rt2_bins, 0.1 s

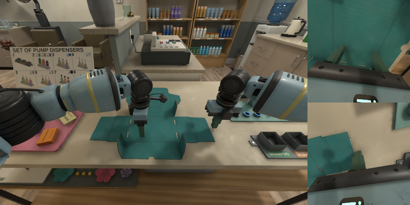R 577 -262 825, 0 0 -100, -2 -100 0, 0. L 573 47 824, 1 0 -100, -100 0 -1, 80. Base. Camera 229 0 1225, 78 0 -62, 0 -100 0

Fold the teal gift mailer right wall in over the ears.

0 128 128 126 128 128 128 254 129 128 125 128 128 128 69 128 128 128
